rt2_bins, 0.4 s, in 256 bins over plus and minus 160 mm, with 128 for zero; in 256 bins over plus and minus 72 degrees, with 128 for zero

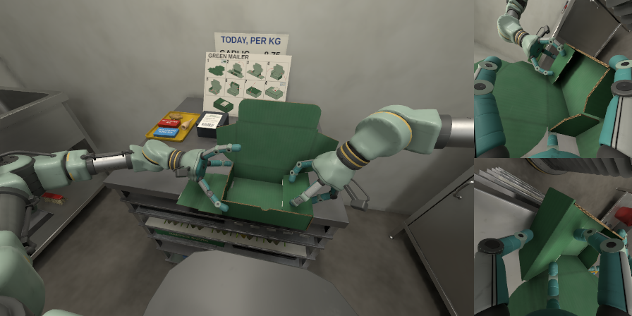R 433 -94 913, 0 44 -90, 0 90 44, 74, tips 0 -44 146, 39 23 147, -39 23 147. L 435 90 950, -2 -100 -9, -87 6 -50, 142, tips 0 95 139, 78 -45 142, -84 -49 138. Base. Head 11 41. Camera 107 17 1304, 73 15 -66, 20 -98 0

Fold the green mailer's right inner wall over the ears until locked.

0 128 125 120 100 128 128 138 128 128 128 126 127 128 131 127 128 128 128 128 128 128 128 1 128 128 128 128 128 128 128 128 128 128 128 128 128 128
